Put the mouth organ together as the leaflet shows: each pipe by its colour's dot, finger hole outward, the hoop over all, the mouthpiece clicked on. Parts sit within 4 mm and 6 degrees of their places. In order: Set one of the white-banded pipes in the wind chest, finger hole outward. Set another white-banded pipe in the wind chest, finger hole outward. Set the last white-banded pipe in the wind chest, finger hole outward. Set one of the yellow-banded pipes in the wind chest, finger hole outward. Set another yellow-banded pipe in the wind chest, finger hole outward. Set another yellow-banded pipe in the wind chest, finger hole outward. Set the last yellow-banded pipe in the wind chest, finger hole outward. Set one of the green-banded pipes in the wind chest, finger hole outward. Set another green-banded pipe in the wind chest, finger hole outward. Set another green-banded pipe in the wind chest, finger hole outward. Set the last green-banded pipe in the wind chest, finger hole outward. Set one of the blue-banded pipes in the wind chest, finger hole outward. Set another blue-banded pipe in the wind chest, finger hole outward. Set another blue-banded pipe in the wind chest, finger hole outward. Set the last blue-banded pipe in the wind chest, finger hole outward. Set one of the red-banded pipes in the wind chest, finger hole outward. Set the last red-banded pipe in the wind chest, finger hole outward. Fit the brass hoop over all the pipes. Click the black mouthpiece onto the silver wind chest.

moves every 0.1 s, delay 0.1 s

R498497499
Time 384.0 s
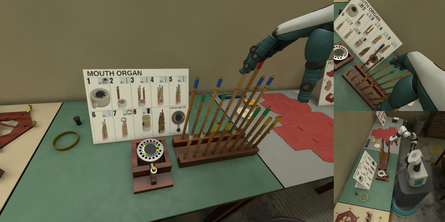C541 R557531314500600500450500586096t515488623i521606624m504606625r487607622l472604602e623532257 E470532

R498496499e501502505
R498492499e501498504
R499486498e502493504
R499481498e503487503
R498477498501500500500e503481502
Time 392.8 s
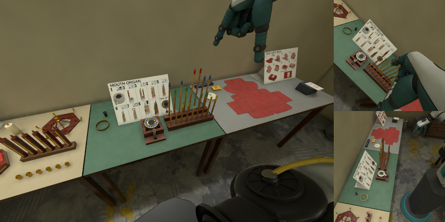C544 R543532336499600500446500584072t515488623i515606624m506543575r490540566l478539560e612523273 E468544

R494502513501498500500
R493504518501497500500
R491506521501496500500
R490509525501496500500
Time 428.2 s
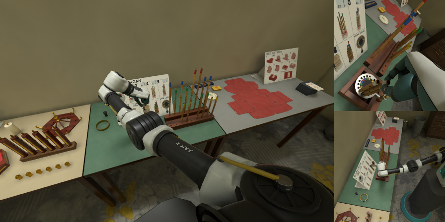C544 R469632397503600501590496544000t515535625i516556626m506545563r490543555l478542550e486586316 E468544

hold
hold
R500506498500499501500
R500514498500498501500
R500519498
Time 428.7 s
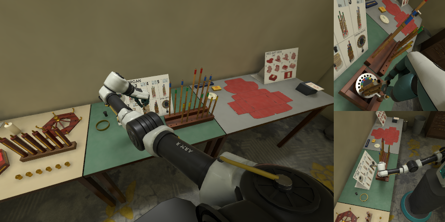C544 R469635397503600501589497545000t515535625i516556626m506545563r490543555l478542550e487588316 E468544

R499516499501498500500
R499510498
hold
hold
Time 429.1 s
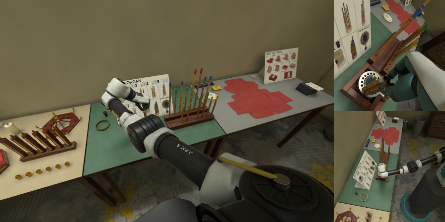C544 R469640397503600502589497546000t515535624i516556626m506545563r490543555l478542550e487589315 E468544

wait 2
Rt500505498i501495498
Rt500499500i500499500
Rt500498500i500502500
Rt500496500i499504500
Rt500495500i499508499m500500502r500499502l500499501
Rt500497500m500500504r501496504l501498505
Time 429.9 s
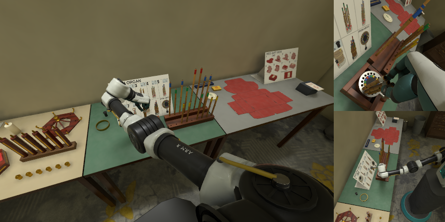C544 R469640397503600502589497546006t515531624i516559626m506545563r490543555l478542550e487589315 E468544

Rt500501500i500503500m500499504r500499505l501499504
Rt500502500m500498505r500499503l501498504
R500491498t500499500i500501500m500499505r500501504l500499504
R500479499t500499500m500500503r500500504l500499504
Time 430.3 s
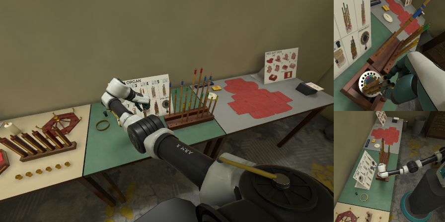C544 R469640397503600502589497546008t515531625i515564626m506543569r490541561l479539556e487589315 E468544

R502463499499498500500m500500502
R507448500498495499500m500500502r500500502
R512438501497492498500i500499500m500500502l501500501
R516433503496489497500m500500502r500499501
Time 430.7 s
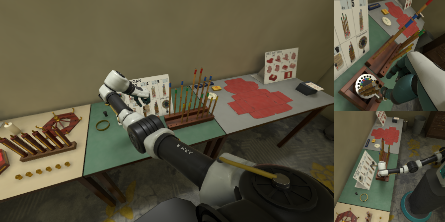C544 R471625398503600501587497550010t515529625i515565625m506543572r490541565l478539559e488589316 E468544

R517431503495487497500m500501502r500499501
R518431504495486497500
R521437504495484496500
R527446506494480494500
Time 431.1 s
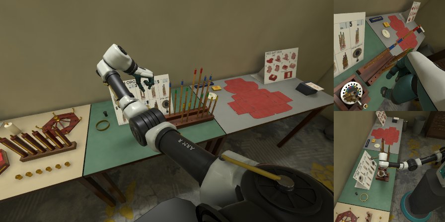C544 R478599399507600495576498565010t515529625i515564625m507544574r490540566l479539560e489582321 E468544

R533462507493475492500
R536477508492472491500
R538490508493471489500
R537496508494471489500
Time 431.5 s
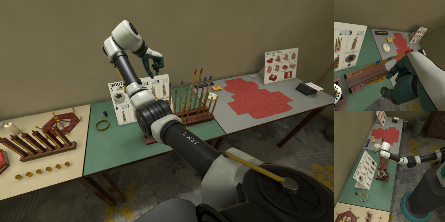C544 R491585403520597490550498587010t515529625i515564625m507544574r490540566l479539560e496583325 E468544

R537499506495471488500
R537499506496470488500
R539499506498471488500
R544499507499472489500
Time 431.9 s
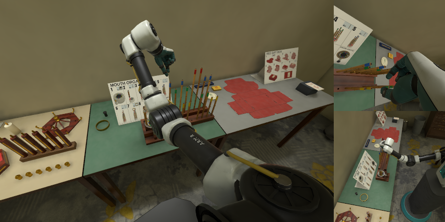C544 R506585406538592496512499599010t515529625i515564625m507544574r490540566l479539560e506591327 E468544

R552499509500477490500
R560499511500484493500
R566499513500491496500
R568499513500495498500
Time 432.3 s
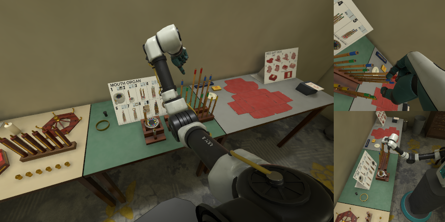C544 R528585412548587508484500599010t515529625i515564625m507544574r490540566l479539560e526597331 E468544

R566507513
R559520512
R551537510
R539550507
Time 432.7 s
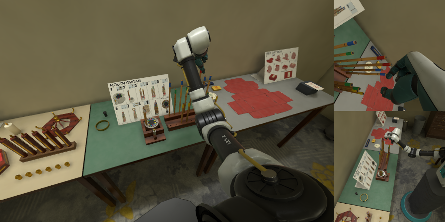C544 R553591417549587509481501598010t515529625i515564625m507544574r490540566l479539560e549599330 E468544

R529559505
R522564503
R518561502
R515555501
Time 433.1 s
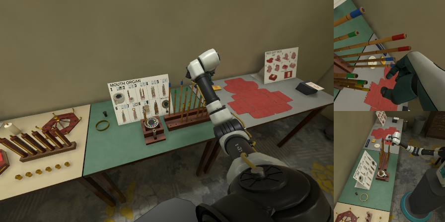C544 R564615420549587509481501598010t515529625i515564625m507544574r490540566l479539560e562606321 E468544

R513543501
R511530501
R507518500
R503507499
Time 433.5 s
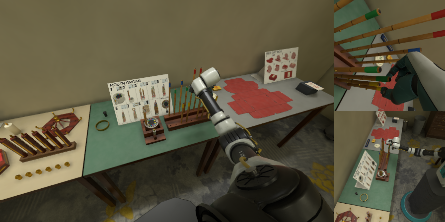C544 R569631421549587509481500598010t515529625i515564625m507544574r490540566l479539560e564609317 E468544

hold
hold
R500498499
hold
R502502500
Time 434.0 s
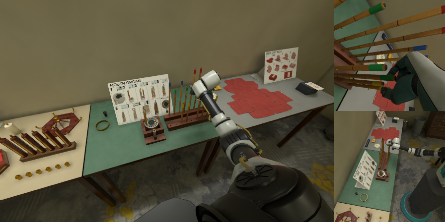C544 R570633421549587509481500598010t515529625i515564625m507544574r490540566l479539560e564609317 E468544

R504508501
R507513502
R507514501
R505511500t500505500i500495500
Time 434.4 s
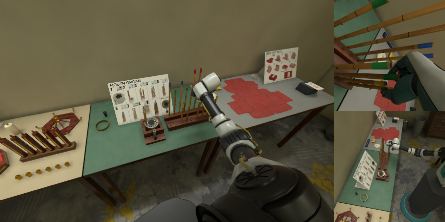C544 R572637423549587509481500598010t515529625i515564625m507544574r490540566l479539560e564610317 E468544

R502505499
Rt500505500i501494500
Rt500505500i501494500
Rt500505500i501494500
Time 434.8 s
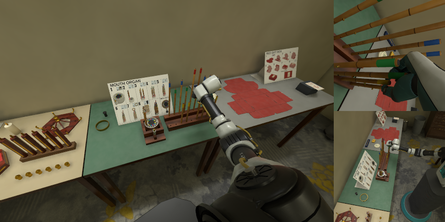C544 R573639423549587509481500598002t515535625i516558626m507544574r490540566l479539560e564610317 E468544

Rt500503499i500497499
Rt501507497i501493497m500500498r500500498l500501498
Rt501510496i501491496m500500497r500500497l501500497
R500491499m500500497r500500497l501500497
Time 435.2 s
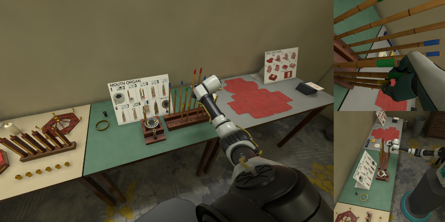C544 R573639423549587509481500598000t515536624i516557625m507544573r490540564l479539558e564610317 E468544

R500479498t501510497i502490497m500500497r500500497l501500497
R500465498m500500497r500500497
R500458497t500507498i501493498m500500497r500500497l500500498
R497457492500498501500t500505499i500495498m500500497r500501498l500501498
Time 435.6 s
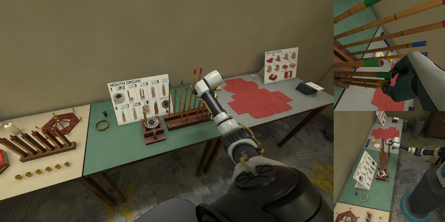C544 R573629422549587510481500598000t515536624i516557626m507544569r490540560l479539555e566607318 E468544

R494461484500496500500
R486472479500493500500r499502500l500501500
R476485478500491500500i501494498
R466494477500489500500t501507498i501493498
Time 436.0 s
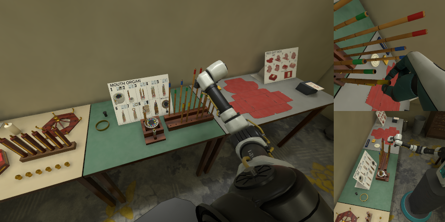C544 R568618416548586514473499596000t515535625i516557625m507544567r490542560l479541554e574605316 E468544

R458498473499486500500t501508498i501492498m500500499r500500499l500500499
R451498471499484500500t501509497i502491497m500500498r500501498
R443499473499483501500t501510497i502490497m500500497r500501498l500501498
R437499477500483501500r500501498
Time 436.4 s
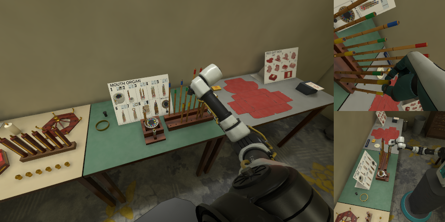C544 R550617406545586523454500589000t515536624i517557626m507544565r490542558l478541553e573611312 E468544

R433499482500482500500m500501498r500501498
R433498486500482500500t501507498i501493497
R433498488499483500500t500505499i500495498m500500501r500500501
R434498490500484500500m500499503r500499502l501499502
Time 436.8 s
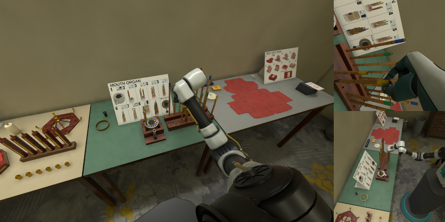C544 R524617401538587533434500575000t515536624i516557626m507545564r490543557l478542552e551620311 E468544

R434499493500484500500r500499503
R437499496500485500500m500499503r500499502
R443498498500488501500
R453498498500491501500
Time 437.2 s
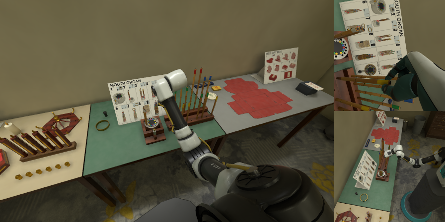C544 R499618399530587540421500561000t515535625i516557625m507543567r490542560l479541554e527622309 E468544

R462499498500493501500
R472500499500495500500
R479502499500497500500
R486501499
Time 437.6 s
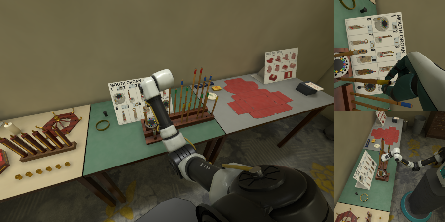C544 R487618399527587541416500555000t515535625i516557625m507543568r490542560l479541554e517620308 E468544

hold
hold
hold
hold
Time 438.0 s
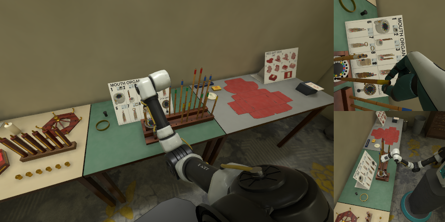C544 R485619399527587542416500555000t515535625i516557625m507543568r490542560l479541554e515620307 E468544

hold
R500500498
R500502498
R500503499501499500500
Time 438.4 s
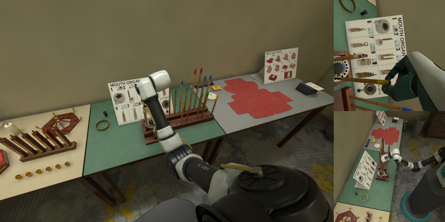C544 R485619399527587542416500555000t515535625i516557625m507543568r490542560l479541554e515620307 E468544

R500503499
hold
hold
hold
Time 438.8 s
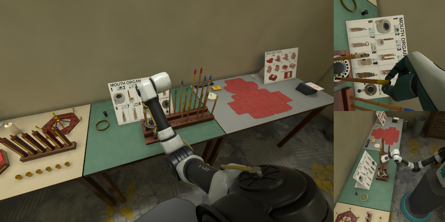C544 R486621399527587542416499554000t515535625i516557625m507543568r490542560l479541554e516621307 E468544

R500499498
R500500498
R500501498
R500501498
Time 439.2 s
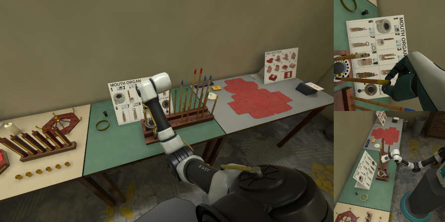C544 R486621399526587542416499554000t515535625i516557625m507543568r490542560l479541554e516621306 E468544

hold
Rt502506498i501495499r500500501l500500501
hold
hold
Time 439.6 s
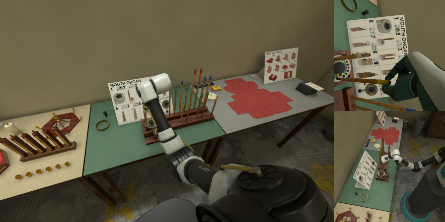C544 R486622399527587542416499554000t516536624i516558626m507543568r490542560l478541555e516622306 E468544

R499506499t500504499
R499514499
R499519498500501499500
R499517498
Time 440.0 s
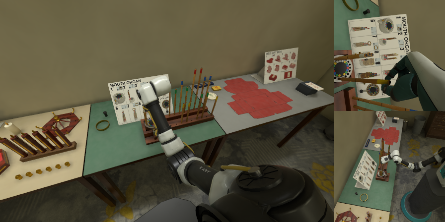C544 R486627399527587542416500554000t516536625i516558626m507543568r490542560l478541555e517623304 E468544

R499510499
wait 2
R499498498
hold
R499498498500498500500
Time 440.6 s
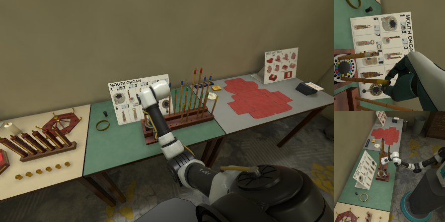C544 R485630399528586542416500555000t516536625i516558626m507543568r490542560l478541555e517624303 E468544

R500498498500496500500
R501498498500494500500
R501498498500493500500
R500498499500494500500t499502499i500497499
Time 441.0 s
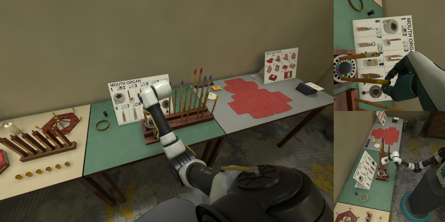C544 R486630399525586544413500549000t516536625i516558626m507543568r490542560l478541555e520624304 E468544

Rt500501500i500499500
Rt500498500i500502500
Rt501496500i500504500
R500498498t500495500i499506500m500500502r500500501l500500501
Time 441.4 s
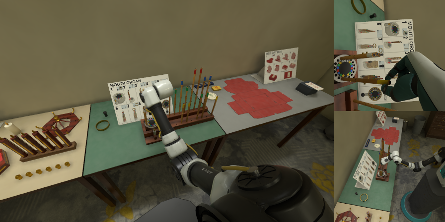C544 R485630399523586544411500546003t516533625i516559626m507544568r490542560l478541555e520624304 E468544

Rt499497500i499504500m500499503r500499503l500500502
Rm500499503r500498503
Rm500500502r500499503l500500502
R499492498t500499500i500501500m499500502r500500502
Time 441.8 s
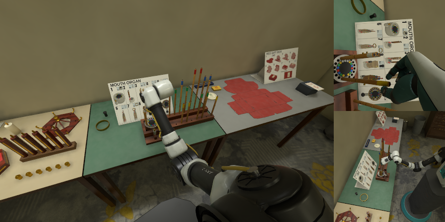C544 R485630399523587544411500546008t515530625i515563626m507543571r490540564l478540557e520624304 E468544

R498481497m499500502r500500502
R508475498498500502500t500499500m500500502l500499501
R527479502492499505500m500501502
R546489508486498507500m500501501
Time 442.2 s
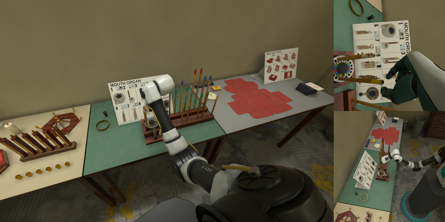C544 R489623399521589541411500546009t515529625i515564626m506543574r490540566l478540558e525622309 E468544

R558500513482497509500i500500499l501500501
R562507514480497510500
R563509513480498510500
R558507511482498509500
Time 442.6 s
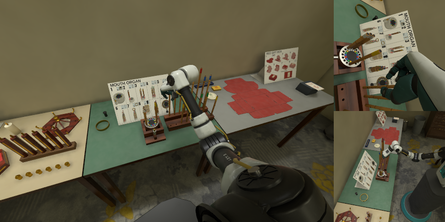C544 R511625404509598518409500542009t515529625i515564625m506544574r490540566l479540559e553611319 E468544

R549506509485498508500l500499500
R536507507488499506500
R523512504492500504500
R511511501
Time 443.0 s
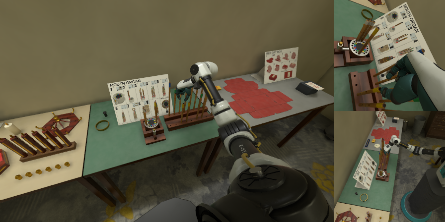C544 R526629407500600501409500541010t515529625i515564625m506544574r490540566l479539559e563602324 E468544

R504506499
hold
hold
R498507499
R498514500
